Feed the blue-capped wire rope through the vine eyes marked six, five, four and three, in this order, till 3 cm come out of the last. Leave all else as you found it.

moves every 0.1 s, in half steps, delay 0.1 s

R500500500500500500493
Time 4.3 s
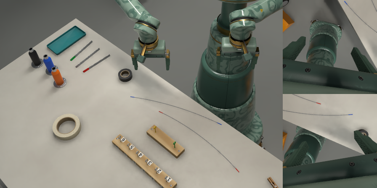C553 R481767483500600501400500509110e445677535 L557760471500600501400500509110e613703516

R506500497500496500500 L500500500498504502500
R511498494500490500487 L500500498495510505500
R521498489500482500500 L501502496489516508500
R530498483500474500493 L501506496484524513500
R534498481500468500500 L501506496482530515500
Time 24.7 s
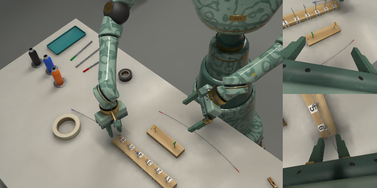C553 R443801433500599486419492442028e454712503 L511781434428569493490500600110e607721477

R472516530491496493500
R472516530491496493500
R472516530491496493500
R472516530491498493500
R478512526491498495500
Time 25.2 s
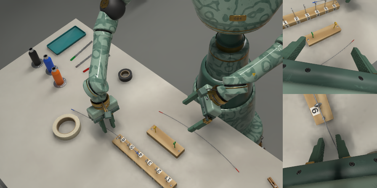C553 R435805441507597478421492439028e450713511 L511781434428569493490500600110e607721477

R485510518493498497500
R491504509
hold
hold
hold
R500498500500496500496
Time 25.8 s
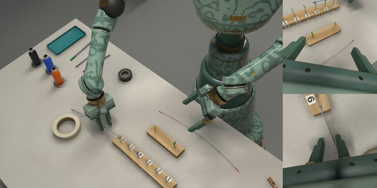C553 R432807444509596474421491439028e449714514 L511781434428569493490500600110e607721477

R497498496500490498500
R495498495502484500500
R495498493502480500500
R495498495500482500500
R495498497500488500500
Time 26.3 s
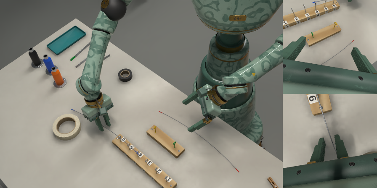C553 R431807443513596476428492431024e451714510 L511781434428569493490500600110e607721477

hold
R500498500500498500500
hold
R500500500500500500476
hold
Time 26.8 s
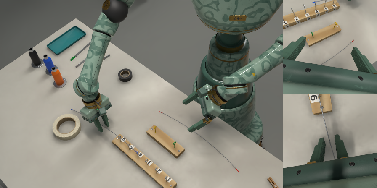C553 R430806442514596477433492427024e452714508 L511781434428569493490500600110e607721477

hold
hold
R502498500
R504498497
R507500495
R513500490
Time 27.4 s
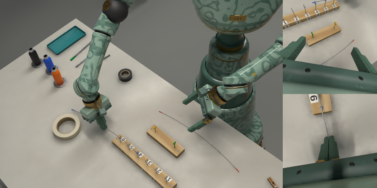C553 R431806442514596477432492427000e453714508 L511781434428569493490500600110e607721477

R516500485
R519500481
R519498481
R520498483
R520496483500500502500
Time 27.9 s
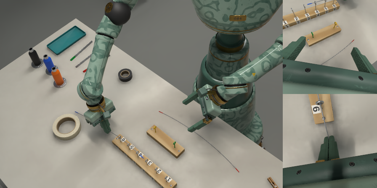C553 R435807438514596477432492427000e455714505 L511781434428569493490500600110e607721477

R518494483503502504500
R520492485505502505500
R522492485505500507500
R520490485505500507500
R518490485507502505500
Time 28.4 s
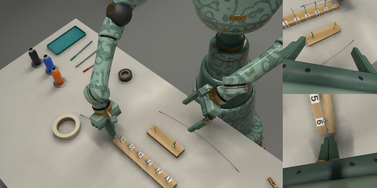C553 R440805433510597479432492427000e456714503 L511781434428569493490500600110e607721477

R514492488505502505500
R511496492
R506496497502500502500
hold
hold
